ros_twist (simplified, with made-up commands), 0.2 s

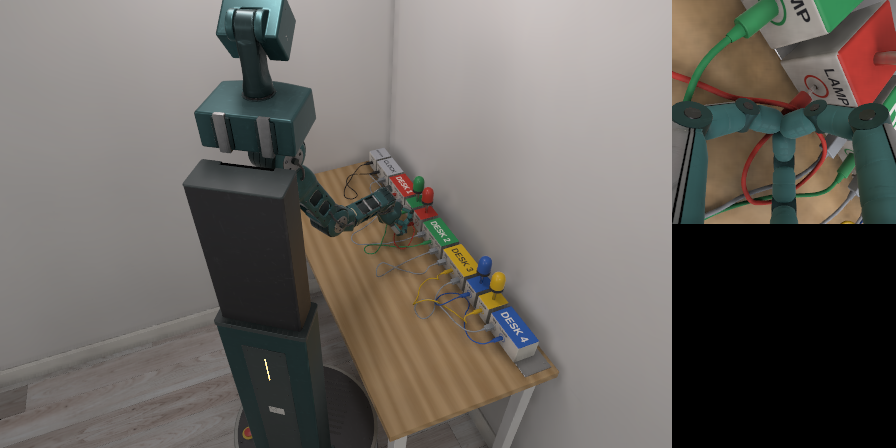R 550 -259 37, 34 -53 -78, -52 -79 32, 0, tips 0 -10 137, 5 3 134, -9 5 137. Base. Camera -833 -400 1287, 71 21 -67, 25 -97 -4

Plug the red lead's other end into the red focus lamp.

twist: {linear: {x: 0.015, y: -0.021, z: -0.002}, angular: {x: 0.00, y: 0.00, z: 0.00}}
gripper: {position: 0.006}
thumb: {thumb_x: 0.000, thumb_y: 0.000, thumb_z: 0.000}
index: {index_x: 0.000, index_y: 0.000, index_z: 0.000}
middle: {middle_x: 0.000, middle_y: 0.000, middle_z: 0.000}
cmd_vel: {linear: {x: 0.000, y: 0.000}, angular: {z: 0.00}}
